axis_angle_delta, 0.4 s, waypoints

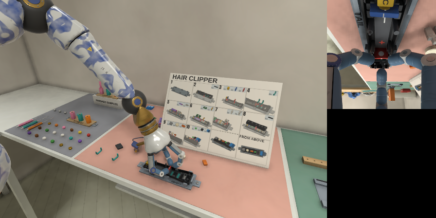R 479 -370 31, 3 -48 -88, 89 -39 24, 23, tips 0 -21 132, 17 11 133, -15 9 131. Base. Camera 69 -548 467, 80 40 -44, 44 -90 -2

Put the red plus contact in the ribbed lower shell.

position: 0.0 0.0 -0.2; rotation: 0.31 -0.95 0.07 0.2; gripper: 0.9; thumb: 0.0 0.3 -0.2; index: -0.2 -0.2 -0.2; middle: 0.0 0.0 0.0
base: 0.0 0.0 0.0
